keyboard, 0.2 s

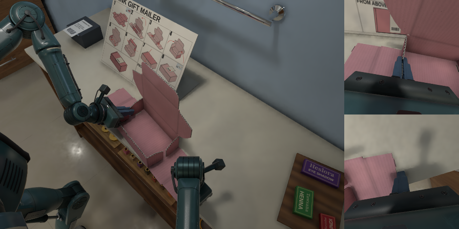R 64 757 264, 12 99 9, 63 -1 -78, 0. L -159 731 557, 63 59 50, 61 2 -79, 3. Base. Camera 771, 0 80 59, 100 0 0

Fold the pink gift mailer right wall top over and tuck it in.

R> a1 r8 w2 i3 j3 L> x2
